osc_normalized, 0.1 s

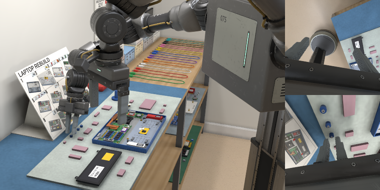R 541 -439 37, 19 28 -94, -82 57 1, 16. L 531 123 371, 0 0 -100, 34 -94 0, 110. Base. Camera 742 981 766, -31 -88 -37, -95 31 4

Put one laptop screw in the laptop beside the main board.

[0.000, 0.000, -0.009, -0.008, -0.005, 0.000, 0.71, 0.000, 0.000, 0.000, 0.000, 0.000, 0.000, -1.00, 0.000, 0.000, 0.000]
